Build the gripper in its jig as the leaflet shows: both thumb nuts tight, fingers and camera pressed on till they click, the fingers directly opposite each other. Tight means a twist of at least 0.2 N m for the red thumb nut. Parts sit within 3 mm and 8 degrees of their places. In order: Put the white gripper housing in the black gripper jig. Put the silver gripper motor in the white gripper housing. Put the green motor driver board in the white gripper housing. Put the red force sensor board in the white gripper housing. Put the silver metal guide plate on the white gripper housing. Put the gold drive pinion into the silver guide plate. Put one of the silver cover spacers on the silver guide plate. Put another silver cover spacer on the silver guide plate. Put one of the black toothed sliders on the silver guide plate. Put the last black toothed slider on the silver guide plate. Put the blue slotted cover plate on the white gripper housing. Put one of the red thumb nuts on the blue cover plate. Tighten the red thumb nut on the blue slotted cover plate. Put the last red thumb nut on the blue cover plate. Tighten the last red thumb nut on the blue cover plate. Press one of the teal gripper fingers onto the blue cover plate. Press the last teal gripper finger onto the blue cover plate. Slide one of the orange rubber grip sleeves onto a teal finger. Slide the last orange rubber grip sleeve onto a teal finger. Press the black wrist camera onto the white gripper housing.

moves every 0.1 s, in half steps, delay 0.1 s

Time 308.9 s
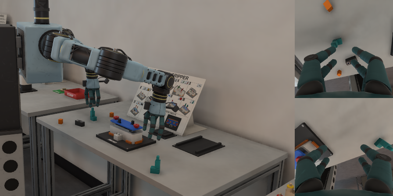C514 R512628596484599496531501405078t518453631i519547631m481547631r481453631e473552542 L433629706501600499549499413037t519527631i519473631m481474631r481526631e382552760

R513510357509394485500
R507510358511396487500
R500508362511398489500
R497508381511414491500
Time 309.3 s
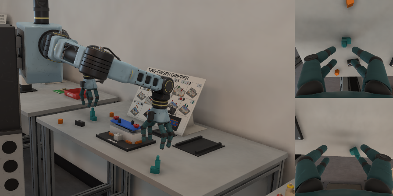C514 R515630572496600496581501442078t518453631i519547631m481547631r481453631e459548529 L429631710500600500566500425037t519527631i519473631m481474631r481526631e376552760

R495506407508432495500
R494504441504458496500
R496502470
hold
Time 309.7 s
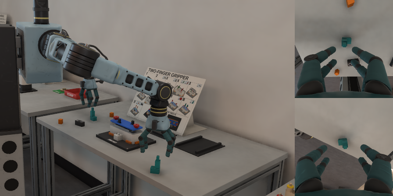C514 R515630558500600500597500474078t518453631i519547631m481547631r481453631e452546525 L429631710500600500566500425037t519527631i519473631m481474631r481526631e377552760

R498500498500496500500
hold
hold
hold
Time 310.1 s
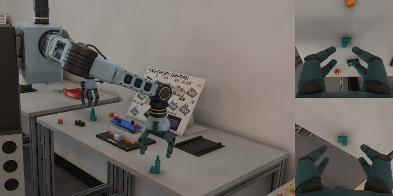C514 R515630557500600500597500477078t518453631i519547631m481547631r481453631e452546524 L429631710500600500566500425037t519527631i519473631m481474631r481526631e377552760

hold
hold
hold
L500504500
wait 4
R500520498500498500500t501513501i500488500m500489500r500511500
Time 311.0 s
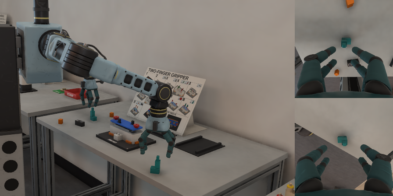C514 R515630557500600500597500477078t518453631i519547631m481547631r481453631e452546524 L429631710500600500566500425037t519527631i519473631m481474631r481526631e377552760

R502538496500496500500
R502556496t500512500i500488500m500489500r500511500
R500560498t500512500i500488500m500489500r500511500
R498554500t500505500i500490500m500489500r500511500
